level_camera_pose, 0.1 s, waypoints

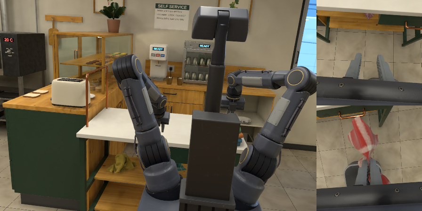R 378 414 1317, 4 97 26, 99 0 -15, 3. L 33 507 1373, 8 85 52, 99 0 -15, 30. Base. Camera 1452, 2 27 96, 100 -6 0
R595604579504597526599500485003 L508627593508585552599500485030 B500500500

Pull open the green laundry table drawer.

R594608579504597526599500485005 L508631593508585552599500485030
